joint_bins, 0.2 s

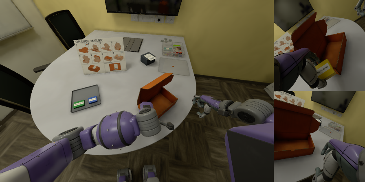R joints -37 65 31 125 53 -37 37, 339 -359 891, 2 24 -97, 99 -10 0, 29, tips 16 17 107, 16 77 107, 6 43 74, -10 40 66. L joints 51 10 -77 118 -1 -101 68, 336 -87 874, 0 1 -100, -98 17 0, 50, tips 15 -13 124, 24 -79 125, 6 -79 125, -10 -43 55. Torso joints 478. Base. Head -6 52. Camera 137 -8 1362, 61 -6 -79, -11 -99 0

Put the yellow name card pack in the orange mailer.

128 128 128 128 128 128 128 76 128 128 128 128 128 128 128 128 128 128 128 128 139 109 131 95 137 147 118 94 128 128 128 128 128 128 128 128 128 128 128 128 128 128 128 128 128 128
